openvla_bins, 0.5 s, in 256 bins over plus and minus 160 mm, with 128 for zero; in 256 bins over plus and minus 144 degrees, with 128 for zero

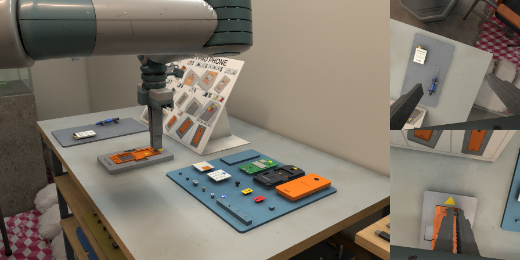R -111 40 978, -1 94 33, 55 28 -79, 7. L -454 -253 1156, -1 94 33, -87 -17 47, 128. Base. Camera 402, 0 -94 -33

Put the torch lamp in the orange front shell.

129 133 130 128 128 128 14 128 128 128 128 128 128 255 128 128 128
